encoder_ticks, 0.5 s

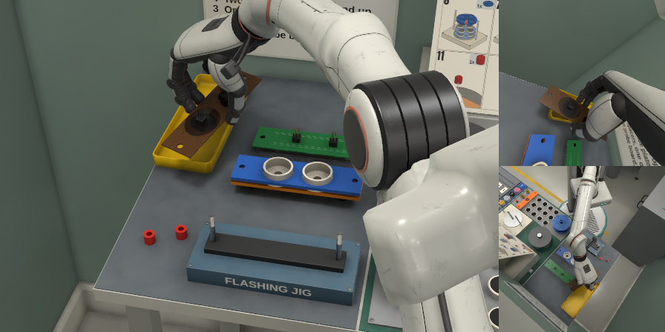R joints 28 34 70 17 50 -74, 772 -280 105, 9 -13 -99, 97 24 6, 53, tips 21 28 176, 33 102 178, 9 102 178, -14 60 80, -31 59 72. Torso joints 366. Base. Camera -105 412 892, 58 -51 -63, -68 -74 -3
2365,2436,2847,2240,2620,1207,53,21,28,176,33,102,178,9,102,178,-14,60,80,-31,59,72,366,0,0,2048

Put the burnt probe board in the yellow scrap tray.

2395,2663,2538,2318,2777,927,38,22,44,174,33,94,177,9,94,176,-14,60,79,-30,59,72,366,0,0,2048
